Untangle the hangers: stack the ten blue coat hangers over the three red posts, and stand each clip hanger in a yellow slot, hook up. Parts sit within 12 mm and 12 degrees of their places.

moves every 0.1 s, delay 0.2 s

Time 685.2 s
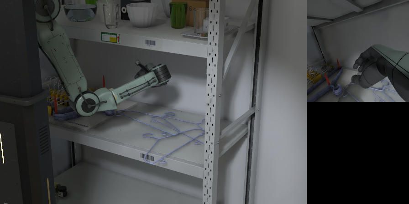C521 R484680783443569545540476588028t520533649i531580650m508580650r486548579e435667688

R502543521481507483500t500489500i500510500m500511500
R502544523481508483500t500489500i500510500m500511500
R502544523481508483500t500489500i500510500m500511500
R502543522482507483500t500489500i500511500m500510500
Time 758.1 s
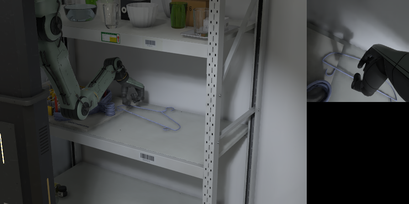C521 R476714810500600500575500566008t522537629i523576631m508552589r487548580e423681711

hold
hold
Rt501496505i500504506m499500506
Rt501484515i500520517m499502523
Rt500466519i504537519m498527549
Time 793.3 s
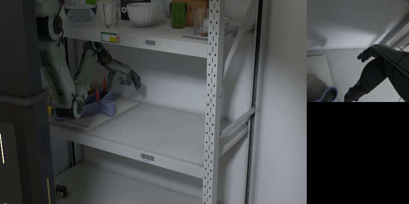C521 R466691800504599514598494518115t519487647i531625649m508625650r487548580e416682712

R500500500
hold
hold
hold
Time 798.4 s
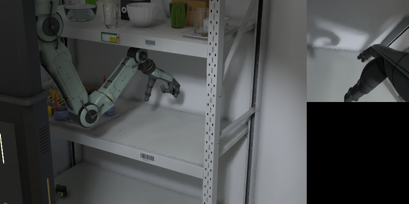C521 R515691768497599515591496541115t519487647i531625649m508625650r487548580e436683697

R505500496500500499500
hold
R500500500
hold
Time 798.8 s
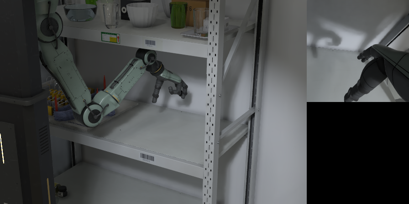C521 R519690766498599516591496542115t519487647i531625649m508625650r487548580e438682696

hold
hold
hold
hold
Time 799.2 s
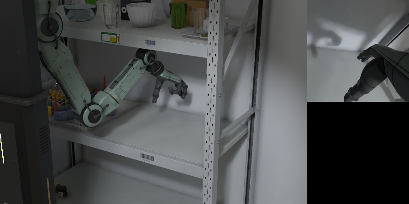C521 R519691766498599516591496541115t519487647i531625649m508625650r487548580e437682696

hold
hold
hold
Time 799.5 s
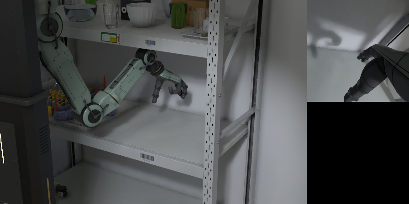C521 R519691766498599516591495541115t519487647i531625649m508625650r487548580e437682696

hold
hold
hold
hold
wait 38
done
